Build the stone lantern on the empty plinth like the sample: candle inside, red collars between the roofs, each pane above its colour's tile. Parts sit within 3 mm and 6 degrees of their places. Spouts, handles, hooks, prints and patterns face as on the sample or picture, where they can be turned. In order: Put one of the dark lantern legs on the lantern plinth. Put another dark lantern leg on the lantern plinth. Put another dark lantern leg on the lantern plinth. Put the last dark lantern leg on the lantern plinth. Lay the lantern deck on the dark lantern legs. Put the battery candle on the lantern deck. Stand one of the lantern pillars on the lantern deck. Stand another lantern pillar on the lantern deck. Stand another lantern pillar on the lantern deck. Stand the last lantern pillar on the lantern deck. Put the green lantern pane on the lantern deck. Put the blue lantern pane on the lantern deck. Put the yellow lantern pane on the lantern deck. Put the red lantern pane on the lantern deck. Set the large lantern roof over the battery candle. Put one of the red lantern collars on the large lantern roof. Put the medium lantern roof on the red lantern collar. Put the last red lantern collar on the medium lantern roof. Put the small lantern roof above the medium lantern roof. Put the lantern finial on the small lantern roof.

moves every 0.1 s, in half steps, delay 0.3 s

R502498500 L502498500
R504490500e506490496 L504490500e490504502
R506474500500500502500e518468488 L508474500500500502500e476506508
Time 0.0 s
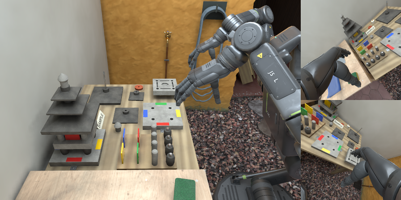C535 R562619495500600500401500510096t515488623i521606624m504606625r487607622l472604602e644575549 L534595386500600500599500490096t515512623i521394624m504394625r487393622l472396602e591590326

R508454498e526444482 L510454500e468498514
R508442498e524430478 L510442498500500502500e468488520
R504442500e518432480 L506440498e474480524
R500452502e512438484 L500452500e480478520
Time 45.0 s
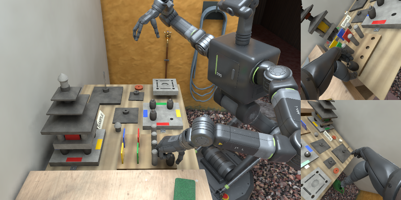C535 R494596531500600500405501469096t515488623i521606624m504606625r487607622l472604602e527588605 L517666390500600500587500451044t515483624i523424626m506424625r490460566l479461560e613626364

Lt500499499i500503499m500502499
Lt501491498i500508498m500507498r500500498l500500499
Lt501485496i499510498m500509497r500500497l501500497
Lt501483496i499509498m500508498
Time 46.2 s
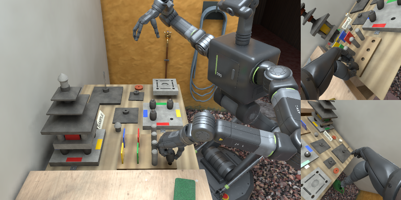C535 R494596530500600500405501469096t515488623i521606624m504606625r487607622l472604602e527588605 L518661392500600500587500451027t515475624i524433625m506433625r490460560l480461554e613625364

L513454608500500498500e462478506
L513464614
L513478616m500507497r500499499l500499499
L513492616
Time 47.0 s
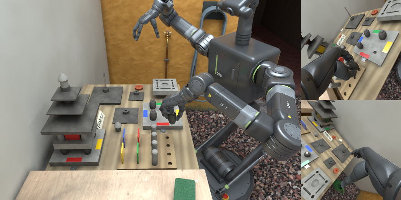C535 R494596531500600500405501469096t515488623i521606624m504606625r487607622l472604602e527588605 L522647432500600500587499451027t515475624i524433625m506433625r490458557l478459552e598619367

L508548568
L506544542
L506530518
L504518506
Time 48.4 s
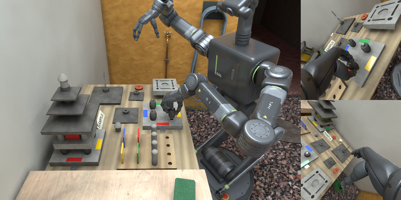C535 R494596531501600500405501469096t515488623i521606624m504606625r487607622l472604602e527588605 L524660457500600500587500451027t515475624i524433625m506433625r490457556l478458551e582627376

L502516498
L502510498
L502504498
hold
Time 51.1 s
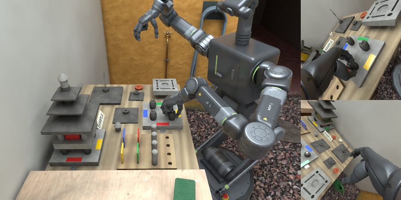C535 R494596531501600500405501469080t515498624i524591626m506595625r490540566l479539559e527588605 L524665456500600500587500451030t515477624i524432625m506432625r490457556l478458551e584629376

R528538512496474510500t500511500i500495500m501488500 L502452502502510504500m500495500r500502506l500501504
R528540510494472510500t500509500i500495500m500495500 L502430502504516506500i500498500r500501504l501502505
R528540510494472508500t500503500i500498500m500496500 L502412504506522508500m500499500r501503504l501501506
R528538512494470508500t500503500 L502404510508526510500r500501505
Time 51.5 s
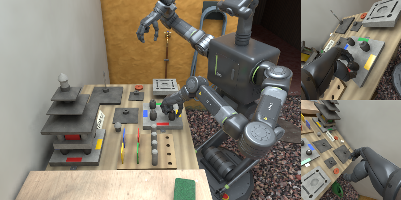C535 R497600532497600499408496461051t515512625i524577626m506581625r490540566l479539559e530594609 L524662456499600500587501450040t515481624i524426625m507426625r490458557l478459551e583628376

R528540512494470508500t500508499i499495499m500494499r500500499l500500499 L502404516508528510500l501500503e492458500
R526540510494472508500t500501500i500500499m500499500l501500500 L502408528508528510500
R526540510492472508500i500501500l500500501 L500412536510528508500
R526542510492472508500l500500501 L498420546510528508500r500500501l500500501
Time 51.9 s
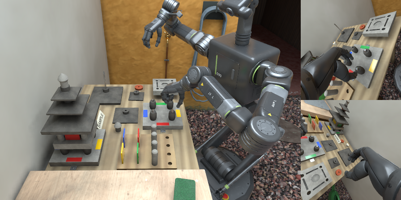C535 R502608534491599494418489444038t515520625i524572626m506573625r490540566l479539559e537608615 L524646458494600504579507439043t515482624i524424625m507424625r490461562l478461557e583621375

R526542512492472508500 L496426556510528508500
R524542510492470506500 L496438568510528508500
R524542510492470506500 L496454578510526506500
R524544508492472506500 L494474586510526506500
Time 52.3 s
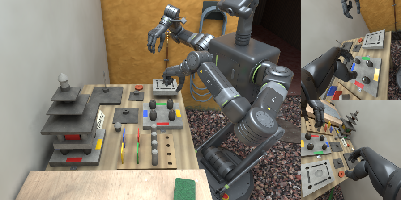C535 R507617537487598486432481429036t515522624i524572625m506572625r490540566l479539560e547622619 L524629465490599512564516425044t515483624i524424625m507424625r490460565l479461559e578615377

R522544508492472506500 L491494590512528506500
R520542508490472504500 L492516586512528506500e456526552
R520542508490472504500 L494534582512528504500
R520542508490472504500 L494550572512526504500
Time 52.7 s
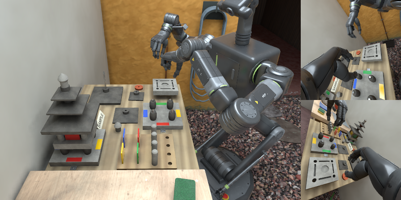C535 R511626539486597478449474418037t515521625i524573625m506572625r490540566l478539560e560636620 L522619481488597521548524416044t515483624i524424625m507424625r490460566l478461560e568612387

R518544506490470504500 L494564564514526504500
R516546506490470504500e534542480 L496576550514526504500
R514548506490472502500 L496584538512528504500
R512546504490472502500e528520488 L496590524512526502500
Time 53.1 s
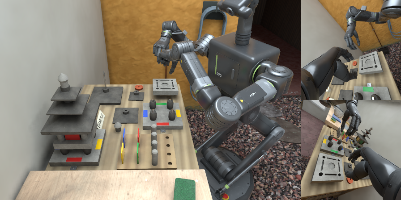C535 R515635540488594469466467412037t515521625i524573625m506572625r490540566l478539560e570646617 L521625499490595530530532410044t515483624i524424625m507424625r490460566l478461560e559619397

R510546504490472502500e524500498 L498588516512526502500
R506546502492474502500e516496502 L500576506510520502500
R504544502492476500500e508492504 L500558502508516502500
R502532500494484500500e504488506 L500534498
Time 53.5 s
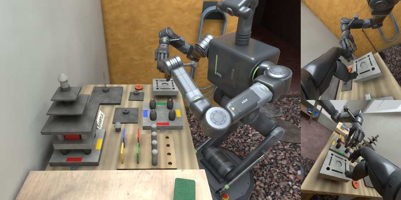C535 R518645541494591460485459410037t515521625i524573625m506572625r490540566l478539560e577653614 L520641508495592540512540409044t515483624i524424625m507424625r490460566l478461560e559636404

R502518500498492500500e504486508 L500518498502504500500
Re502490506
L500500498
R500498498
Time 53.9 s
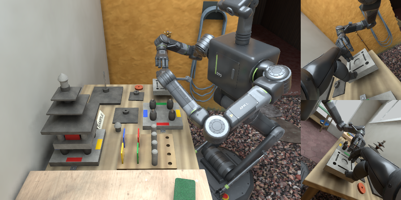C535 R519653542501589454500454411037t515521625i524573625m506572625r490540566l478539560e580651615 L520654509499589545501545411044t515483624i524424625m507424625r490460566l479461560e562646408

hold
hold
L502498498
hold
R500498496
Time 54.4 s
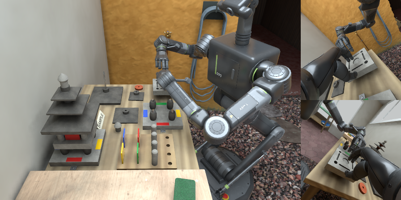C535 R519654542501589454501454411037t515521625i524573625m506572625r490540566l478539560e580650615 L520655509499589546501546411044t515483624i524424625m507424625r490460566l478461560e562647408

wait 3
R502512498 L500514498i500501500m500501500
R502528498 L500528500t501489498i499505499m500505499r500499499l500500499
R502540496e518496502 L502538502t500498500i500502500m500502500r500499500l501500500
R502540492e516484508 L502536506t500492500i499504500m500503500
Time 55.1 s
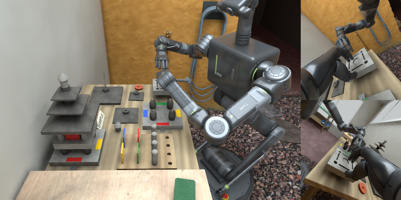C535 R519654541501589454501454411037t515521625i524573625m506572625r490540566l478539560e580650616 L520655509499589546501546411044t515483624i524424625m507424625r490460566l478461560e562647408

R502526486e508486508 L500524510t501479495i499511498m499510497r500500498l501500498
R502510482e498492504 L500510516500500500500t500497500i500502500m500502500r500501500l500501500
R502500482 L500500516t500506501i501498501m500498501r500500501
R502500482t500503500 L502496520t500509501l500500501
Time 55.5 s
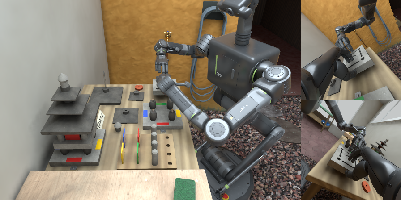C535 R520661541501589454501454411037t515521625i524573625m506572625r490540566l478539560e582649616 L520661510499589545501545411036t515478624i524427625m507427625r490459566l479461559e564650408

R500502480t500506500 L502500518t500505501
R500500478t500508499 L502500516
Rt501511499 L502502512t500495500
Rt501514499 Lt501490500
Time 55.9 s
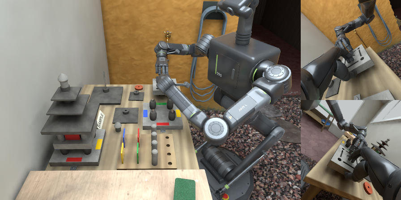C535 R520663538501589454501454411042t515515625i524573625m506572625r490540566l478539560e581648617 L520663513499589545501545411038t515482624i524429626m506428625r490460566l479461559e563651411

R502502490498500500500t501517499 Lt501486500
Rt501519498 Lt502483499
Rt502521498 Lt502480499
Rt502523497 Lt502478498
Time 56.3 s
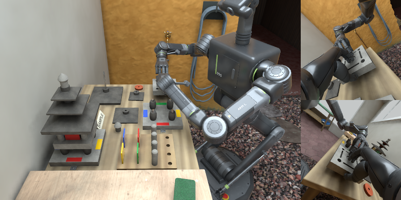C535 R520663537501589455501455411047t514511625i524573625m506572625r490540566l478539560e580647617 L520662514499590545501545410048t514491625i524428626m506427625r490460566l479461559e562650412

Rt502524497 Lt502476498
Rt502525496 Lt503474497
Rt503526496 Lt503472497
Rt503528496 Lt503471496
Rt503529495 Lt503469495
R502496490t503530495 L504496510t503468494
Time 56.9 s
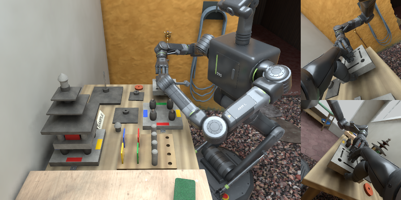C535 R520663537500590456501456410044t514513625i524573625m506572625r490540566l478539560e580647617 L519663514499590544501544410046t514489625i524428626m506427625r490460566l479461559e562650411

R502486488t503531494 L504486512t504467494
R502466486t503532493 L504468510t504466493
R502440480t503533493 L504438506t504465492
R502424468t503535492e460486506 L504420492t504464492e482462492
R498422446e440478508 L500418472t504464491e488460480
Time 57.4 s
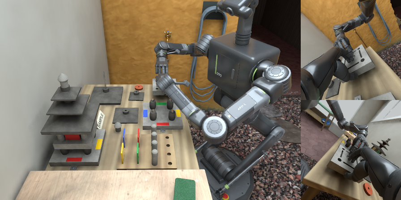C535 R519662537501590456501456410044t515514625i524573625m506572625r490540566l478539560e580647617 L519662513499590543502543410044t514487625i524428626m506427625r490460566l479461559e562650411

R496434424t503536491e426466510 L498432448t504463491
R493454402e410446509 L494452424t504463490
R493474388t504536490e400426505 L495474410
R491488384t504536490e394402501 L493490404
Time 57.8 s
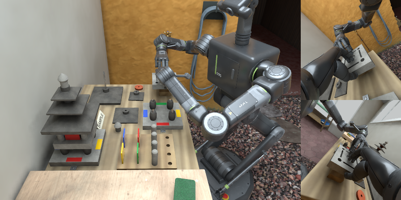C535 R519649532501590456501456410043t515514625i524573625m506572625r490540566l478539560e573643619 L518649508499590544502544410044t515486625i524428626m506427625r490460566l479461559e560643408

R493494386e386380485 L493492404
R493496384t503536490e380382467 L493494404t503465490
R493496386t503534490e378400447 L493494406
R491494384e378414427 L493494404e516504482
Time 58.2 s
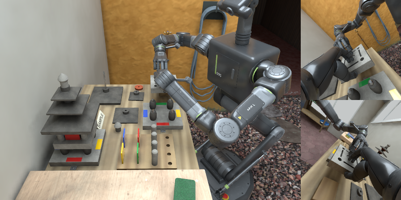C535 R516645512501590456501456410041t515517625i524573625m506572625r490540566l478539560e554629620 L516645487499590544502544410041t515483625i524428626m506427625r490460566l479461559e566641398

R493498392 L495498412e526500474
R497504406t502533490 L496504428
R498508430e436468440 L500510452t503468491
R500510458t502532491e462488462 L502510480
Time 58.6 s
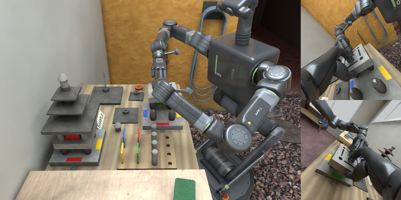C535 R513645491501590456501456410040t515518624i524573625m506573625r490540566l478539560e531608611 L513645466499590544502544410038t515481624i524428626m506427625r490460566l479461559e573641390

R502506480m500498500e480502478 L504506502t503469491
Rt502531491
R502496490m500497500 L504496514
Rt502530492 Lt502471492
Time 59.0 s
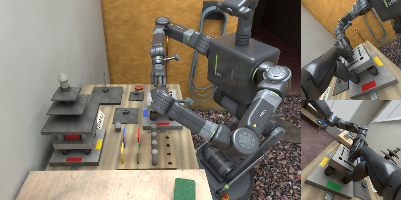C535 R513648481501590456501456410039t515519624i524573625m506574625r490540566l478539560e518601600 L512648455499590544502544410037t515480624i524428626m506427625r490460566l479461559e577641386

hold
hold
Rt501529492m500497499 Lt503472493
hold
